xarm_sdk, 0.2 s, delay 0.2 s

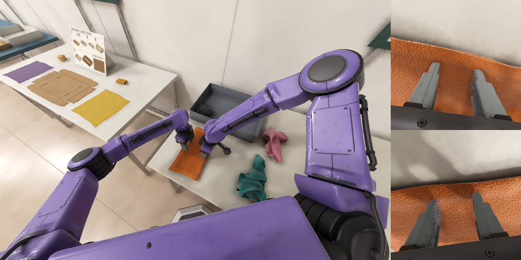R 416 -126 859, 8 11 -99, -81 59 0, 46. L 476 -44 858, -9 -11 -99, 81 -59 -1, 45. Base. Head -11 54. Camera 122 -14 1490, 57 -12 -81, -20 -98 0
right.set_servo_cartesian([416.2, -125.8, 858.9, 179.7, 7.8, -125.9])
right.set_gripper_position(411)
left.set_servo_cartesian([476.0, -44.2, 857.9, -179.7, 8.0, 54.1])
left.set_gripper_position(406)
base.move(0.0, 0.0, 0.0)
head.move(-11.5, 54.4)

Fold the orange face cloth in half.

right.set_servo_cartesian([416.3, -125.9, 841.5, 179.8, 8.0, -125.9])
left.set_servo_cartesian([475.6, -44.5, 840.6, -179.8, 7.9, 53.9])
head.move(-11.4, 54.4)
